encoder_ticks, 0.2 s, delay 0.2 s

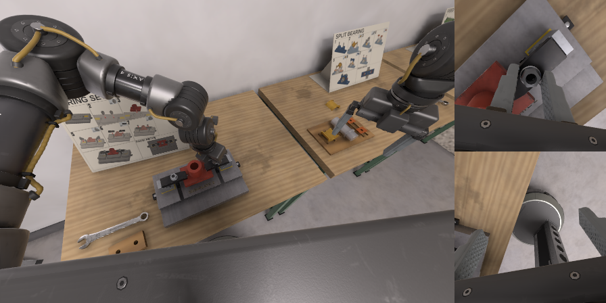R joints 156 56 -138 142 -71 28 -154, 334 -373 313, 0 0 -100, -64 -77 0, 110. L joints 99 4 -112 114 -60 -12 -21, 441 0 118, 16 -17 -97, -62 -79 3, 28. Torso joints 836. Base. Camera 121 -9 640, 55 -6 -83, -12 -99 0
3821,2684,475,3666,1236,2364,296,110,3174,2091,772,3339,1363,1911,1813,28,836,0,0,2048

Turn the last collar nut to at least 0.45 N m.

3821,2684,475,3666,1237,2365,297,110,3179,2034,779,3222,1298,2083,1872,28,836,0,0,2048
